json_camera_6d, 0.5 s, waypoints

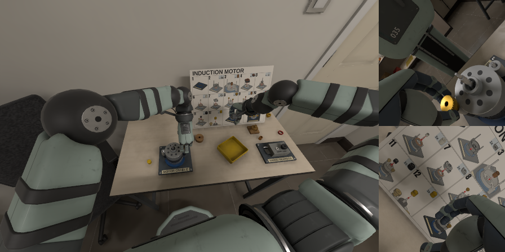R 215 -36 607, 0 63 78, -14 -77 62, 40, tips 13 13 105, 20 66 106, 6 66 105, -8 34 55. L -23 84 519, 0 63 77, -15 -77 63, 19, tips 13 -23 105, 20 -55 105, 5 -54 105, -8 -36 47. Base. Head -16 51. Camera 561, 0 -63 -78
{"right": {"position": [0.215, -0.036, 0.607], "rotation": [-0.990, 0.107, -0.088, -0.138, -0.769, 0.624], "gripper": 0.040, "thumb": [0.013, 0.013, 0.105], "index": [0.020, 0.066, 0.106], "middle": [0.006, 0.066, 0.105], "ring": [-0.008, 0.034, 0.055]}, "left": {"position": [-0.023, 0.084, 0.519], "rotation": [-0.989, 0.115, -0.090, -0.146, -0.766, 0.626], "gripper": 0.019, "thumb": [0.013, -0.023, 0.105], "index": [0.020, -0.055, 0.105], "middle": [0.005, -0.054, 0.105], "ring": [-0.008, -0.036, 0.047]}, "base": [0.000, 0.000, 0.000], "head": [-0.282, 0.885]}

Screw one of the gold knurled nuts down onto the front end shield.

{"right": {"position": [0.215, -0.037, 0.607], "rotation": [-0.990, 0.106, -0.088, -0.138, -0.770, 0.623], "gripper": 0.040, "thumb": [0.013, 0.013, 0.105], "index": [0.020, 0.066, 0.106], "middle": [0.006, 0.066, 0.105], "ring": [-0.008, 0.034, 0.055]}, "left": {"position": [-0.023, 0.084, 0.519], "rotation": [-0.941, 0.263, -0.213, -0.339, -0.727, 0.597], "gripper": 0.022, "thumb": [0.013, -0.021, 0.104], "index": [0.020, -0.056, 0.105], "middle": [0.005, -0.055, 0.105], "ring": [-0.008, -0.035, 0.048]}, "base": [0.000, 0.000, 0.000], "head": [-0.282, 0.885]}
